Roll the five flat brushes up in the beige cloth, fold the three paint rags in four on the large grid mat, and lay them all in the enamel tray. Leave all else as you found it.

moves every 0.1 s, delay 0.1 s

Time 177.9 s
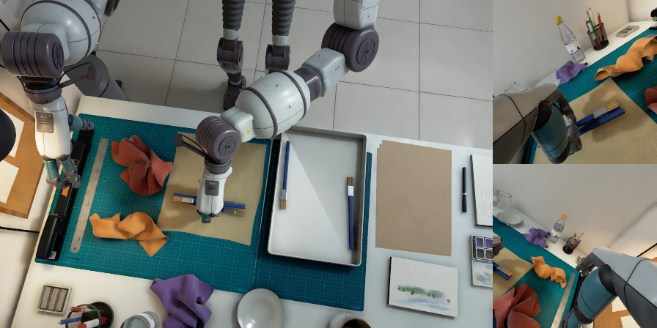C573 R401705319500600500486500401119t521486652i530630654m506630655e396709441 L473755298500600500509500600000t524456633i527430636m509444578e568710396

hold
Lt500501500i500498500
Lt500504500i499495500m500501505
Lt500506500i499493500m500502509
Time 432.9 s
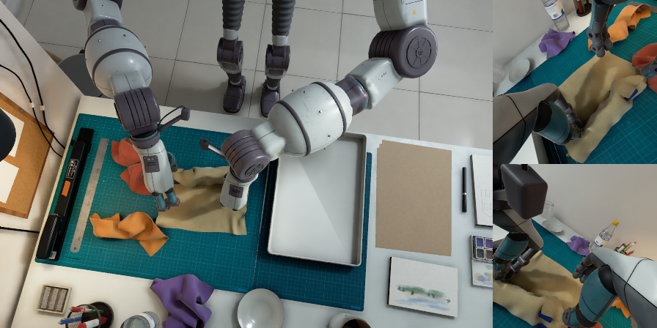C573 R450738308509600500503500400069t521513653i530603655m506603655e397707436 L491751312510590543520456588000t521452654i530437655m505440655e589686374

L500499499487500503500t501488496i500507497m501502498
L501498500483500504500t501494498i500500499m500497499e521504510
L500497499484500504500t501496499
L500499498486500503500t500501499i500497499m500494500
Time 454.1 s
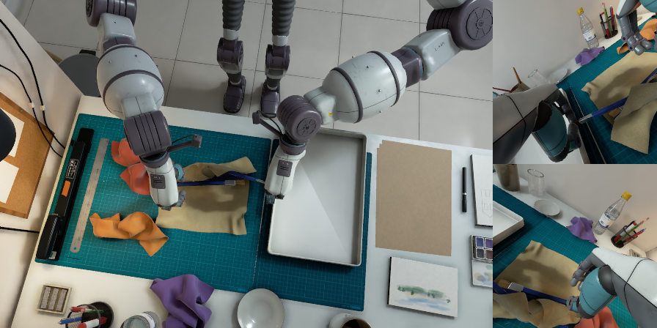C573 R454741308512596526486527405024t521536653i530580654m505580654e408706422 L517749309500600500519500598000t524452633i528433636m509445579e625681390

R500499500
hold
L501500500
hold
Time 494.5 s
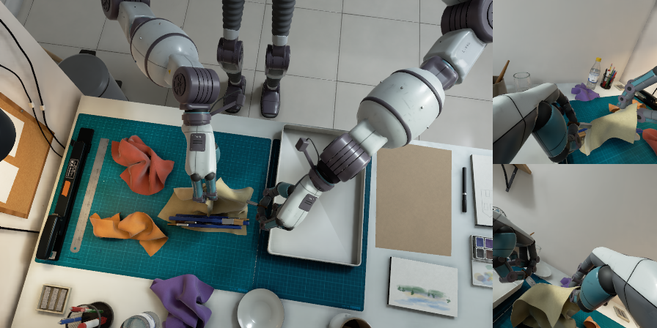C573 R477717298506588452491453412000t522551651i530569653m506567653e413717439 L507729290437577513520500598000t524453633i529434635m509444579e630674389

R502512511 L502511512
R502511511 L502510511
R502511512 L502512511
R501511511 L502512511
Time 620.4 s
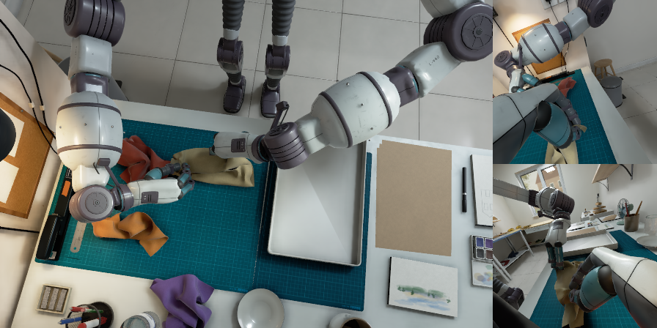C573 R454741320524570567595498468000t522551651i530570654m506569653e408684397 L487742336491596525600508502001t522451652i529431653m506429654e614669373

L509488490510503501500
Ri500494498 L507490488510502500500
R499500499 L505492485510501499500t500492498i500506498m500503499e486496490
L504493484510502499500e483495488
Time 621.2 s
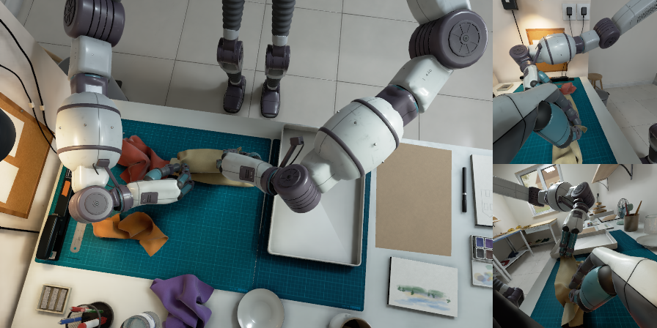C573 R453741319524570567595498468000t522551651i530569654m506568653e408684396 L492734327493586550600509499001t522452652i530432654m506430654e604667367

R499501499 L502501486506500498500
R499501498 L500503487505500498500
L500503487505500498500
R499500498 L500503487506500499500
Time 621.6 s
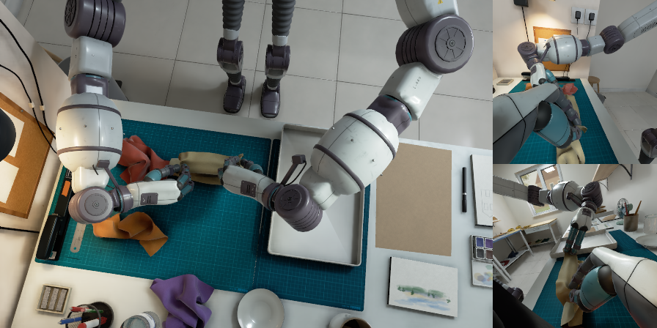C573 R453741319524570567595498468000t522551651i530569654m506568653e409684396 L493733320494580560600508499001t522452652i530432654m506429655e596668364

L500503487505500499500
R499500499 L500502487505500499500
R499501499 L500502488505500498500
L501501492
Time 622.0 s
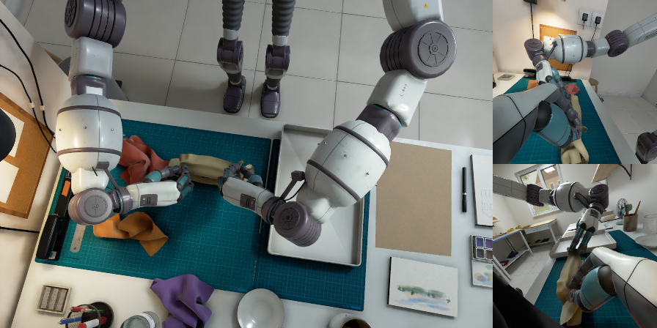C573 R453741318524570567595498468000t522551651i530570654m506568653e409683395 L493734315495575566600507500001t522452652i530432654m506429655e587668362

Lt501490497
hold
hold
Li499506498
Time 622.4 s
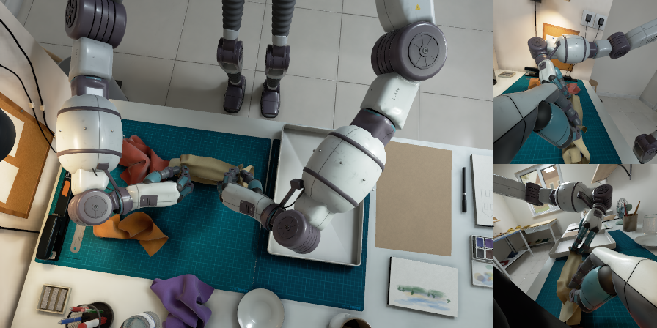C573 R453741318524570567595498468000t522552651i530570654m506568653e410683395 L493734313496573568600506500001t522452652i530432654m506428656e583668361

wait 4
L501500500500500500500
hold
hold
hold
R498502498 L500503496499499499500
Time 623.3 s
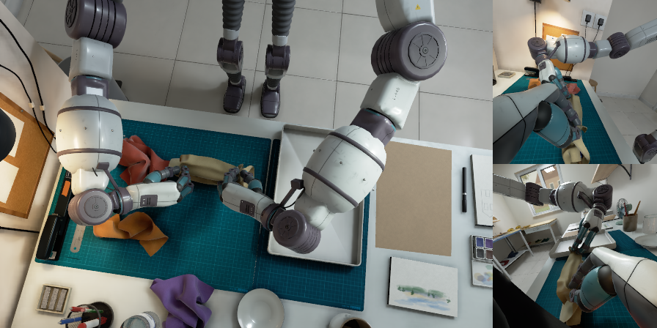C573 R453741318524570567595498468000t522552651i530570654m506568653e410683395 L493734313496573568600506500001t522452652i529432654m506428656e583668361

R498503496499500501500 L500506492499498498500
R498504494499501501500 L500508490500498497500
R497505494 L501508490500498497500
R497505495500501501500 L501508490499497497500
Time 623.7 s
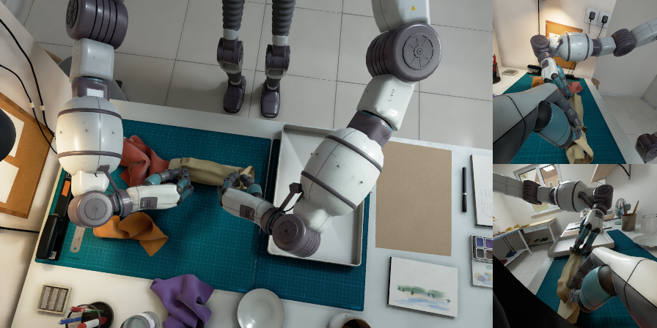C573 R453742316524571567594498467000t522552651i530570654m506568653e411682393 L493736310496573568600504502002t521452652i529432654m506427656e580668360

R497504495499501502500 L501508490499497497500t501490497
R498505495499501502500 L501509491498497497500e493496497
R497506495499501502500 L501509492e494496498
R497506495499501502500 L501510492498498498500
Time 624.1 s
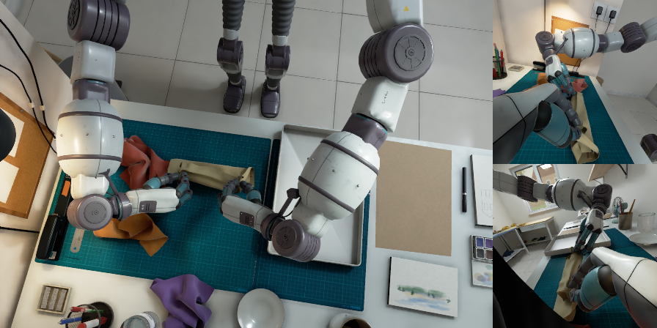C573 R452744314524571566594500466000t522552651i530571654m506568653e413681391 L493739307496574568600501505002t521452653i529432654m506426656e576667359

R497507495 L501511493498497497500
R497506495499501501500 L501510492498497497500
R497505495499501502500 L502509492498497497500
R498506496499501502500 L501509494498498497500
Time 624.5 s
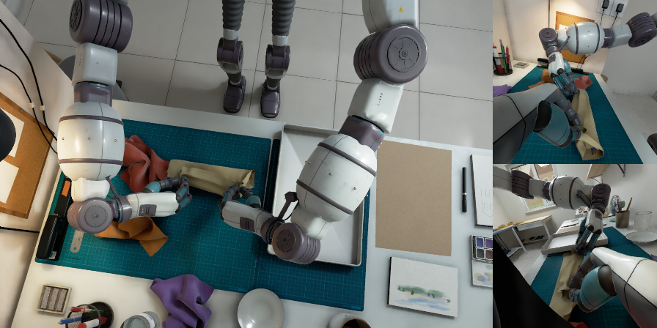C573 R452747312524573564593501464000t522553650i530572655m506568653e415679389 L493743304495575566600498509002t521452653i529432654m506426656e573667359

R498505497499501502500 L501508496498498497500
R498505498 L501508496498498498500
R498505498499501501500 L502508497499498498500
R498505497499501501500 L502508497499498498500
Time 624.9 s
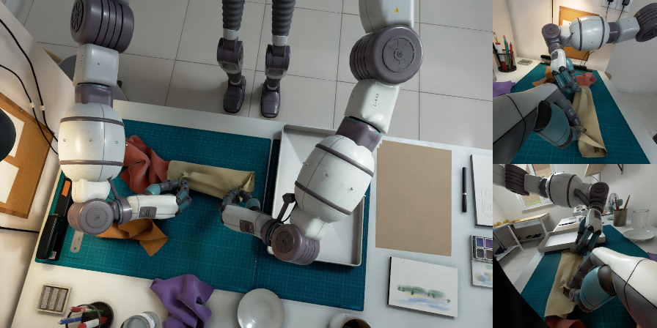C573 R452749310524574564593503463000t522553650i530572655m506568653e416679388 L493746302495576565599496512002t521452653i529432654m506426656e571668359

R498505497499501502500 L502507497498498498500
R498503498 L502505497
hold
hold
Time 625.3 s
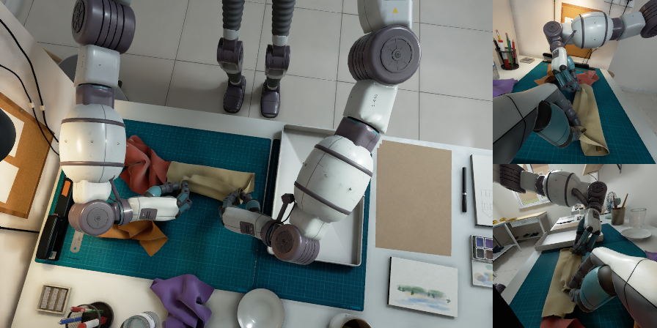C573 R452751309523575562592504461000t522553650i530572655m506568653e417678388 L493748301495577564599495513002t521452653i529432654m506426656e570668359

hold
hold
R499501502 L501502501
R499502503 L501502502
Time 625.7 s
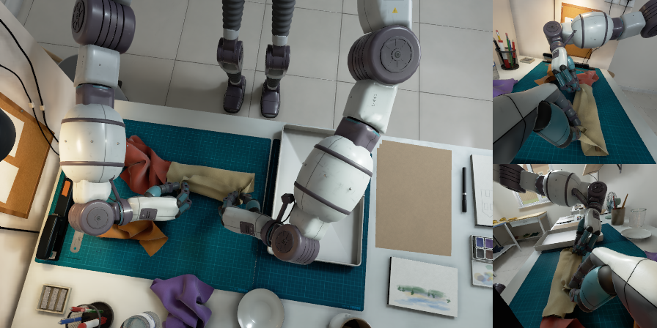C573 R451751309523575562592504461000t522553650i530572655m506568653e417678388 L493748301495577563599495513002t521452653i529432654m506426656e570668359

R499502503 L501502502
R499501502 L501502502
R499500502t500501500i499493498m500500501 Lt502493498i500504499m500507497
Rt500494502i499498499m500503501 Lt501499500i501500500m500504498
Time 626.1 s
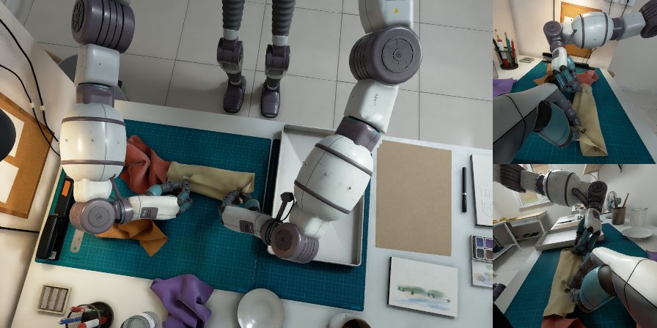C573 R452751310523575562592504461000t522553651i530572655m506568653e416679389 L492749302495577563599495514002t521452653i529432654m506426656e571669359

Rt500489503i500502500m500506502 Lt501506500i501494500m500499498
Rm500506501 Lt500507501i500493500
Lt500507501m500496500
Lt500503500
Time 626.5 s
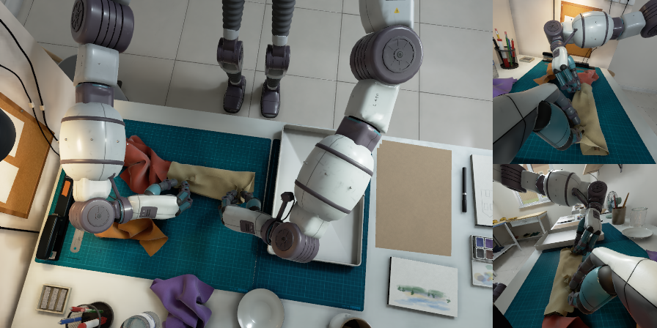C573 R451751310523575562592504461010t522543653i530574655m506574655e415680389 L493749302496577563599494514010t521457653i530426654m506426654e572669360

Lt500501500
Ri500501500 Lt500501500i500499500m500499500
Rt500496500i500504500m500503500 Lt500503500i500497500m500497500
hold
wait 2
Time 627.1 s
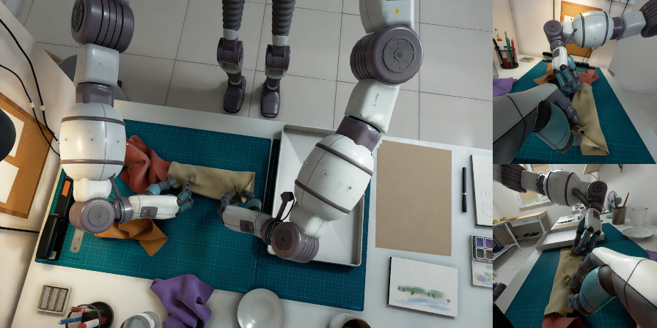C573 R451751310523575562592504461017t522539654i530577655m506577655e416680389 L493749302496577563599494514018t521461653i529423654m506423655e572669360

hold
Rm500501500 Lt500502500i500498500m500498500
Rt500497500i500503500m500504500 Lt500504500i500497500m500497500
hold
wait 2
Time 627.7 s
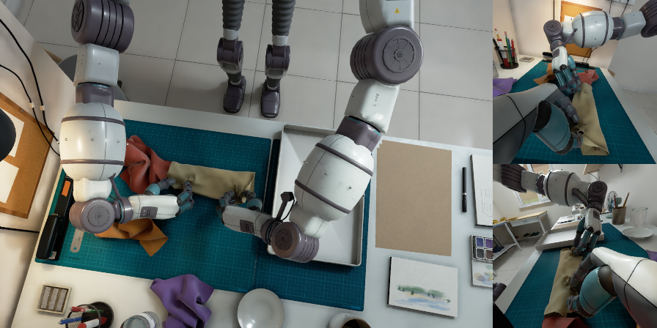C573 R451751310523575562592504461024t521536654i530580655m506581655e416680389 L493749302496577563599494514025t521465653i529420654m506420655e572669360

hold
Rt500499500i500501500 L500499500t501501500i500498500m500498500
R499496498498502501500t500498500i500502500m500501500 L500495498498498499500
R499491496496503503500t500499500i500501500 L501491496495497498500
R498488496495504504500t500497500i500503500m500503500 L502488496494497498500t500503500i500498500m500498500
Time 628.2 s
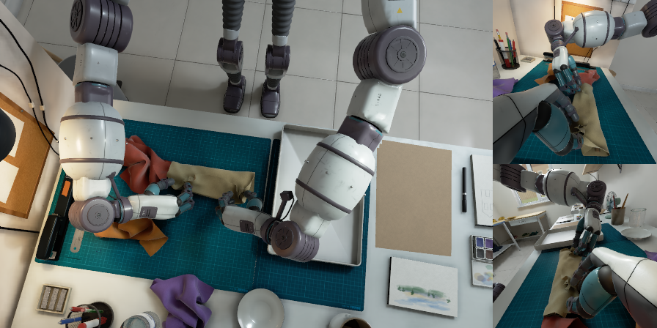C573 R451750309523576561592504460027t521534653i530582655m506582655e415680390 L493748301496578562599493515028t522466653i530417654m506418655e573669360

R498488497495504504500t500499500i500501500m500501500e479503514 L501488497494497499500t500502500
R498488497495504503500t500496500i500503500m500503500 L501489497494497499500t500504500i500497500m500497500
R498488497495505503500t500499500i500501500m500501500 L501488497494496498500t500501500i500499500m500498500e525489500
R499489503494508505500t500497500i500503500m500503500 L502488501493491497500t500502500i500498500m500498500e536487503
